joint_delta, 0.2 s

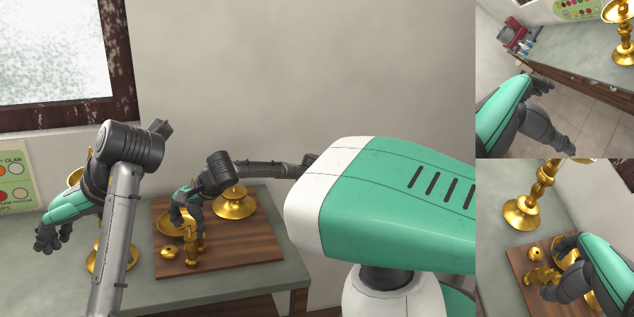R joints 87 52 -54 121 51 -106 72, 542 -202 915, 0 -1 -100, 94 -35 0, 56, tips 15 11 125, 24 82 125, 6 82 125, -10 40 66, -21 39 59. L joints 121 35 -53 98 73 -115 53, 520 133 1138, 0 0 -100, -100 0 0, 96, tips 15 12 123, 21 -106 124, 4 -106 125, -13 -107 122, -28 -104 102. Torso joints 126. Base. Camera 143 514 1568, 31 -81 -50, -94 -35 -1

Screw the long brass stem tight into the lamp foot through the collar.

R459516485517468535516496t500503500i500498500m500499500r500500500l501500500 B500500500
